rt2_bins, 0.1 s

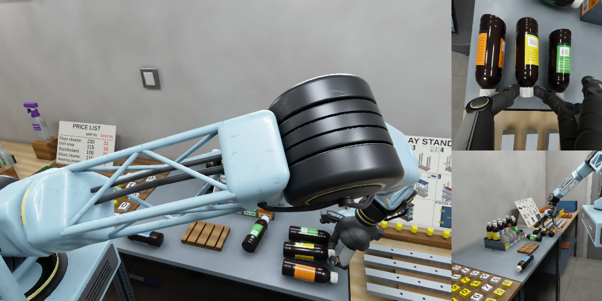R 402 -620 37, 19 32 -93, 97 -19 13, 22, tips 0 -24 175, 30 110 168, 0 21 177, -30 111 168. Base. Camera -228 -406 717, 88 11 -47, 9 -99 -6

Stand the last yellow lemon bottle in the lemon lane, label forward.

0 129 131 138 126 128 130 243 128 128 128 128 126 129 128 128 128 128 126 129 128 128 128
